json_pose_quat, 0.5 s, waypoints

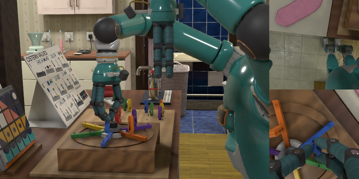R 496 80 153, 1 10 -100, 68 73 7, 1, tips 0 -10 145, 12 9 147, -12 7 146. L 345 296 324, 0 0 -100, 0 -100 0, 126, tips 0 75 145, 12 -74 147, -12 -74 147. Base. Camera 353 1223 466, 6 -98 -20, -100 -6 -2
{"right": {"position": [0.496, 0.080, 0.153], "rotation": [0.015, -0.366, -0.930, -0.046], "gripper": 0.001, "thumb": [0.000, -0.010, 0.145], "index": [0.012, 0.009, 0.147], "middle": [-0.012, 0.007, 0.146]}, "left": {"position": [0.345, 0.296, 0.324], "rotation": [0.001, 1.000, 0.001, 0.001], "gripper": 0.126, "thumb": [0.000, 0.075, 0.145], "index": [0.012, -0.074, 0.147], "middle": [-0.012, -0.074, 0.147]}, "base": [0.000, 0.000, 0.000]}

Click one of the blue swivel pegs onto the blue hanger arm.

{"right": {"position": [0.496, 0.080, 0.148], "rotation": [0.019, -0.374, -0.926, -0.044], "gripper": 0.000, "thumb": [0.000, 0.003, 0.139], "index": [0.012, -0.006, 0.140], "middle": [-0.012, 0.000, 0.143]}, "left": {"position": [0.344, 0.296, 0.324], "rotation": [0.000, 1.000, 0.001, 0.000]}}
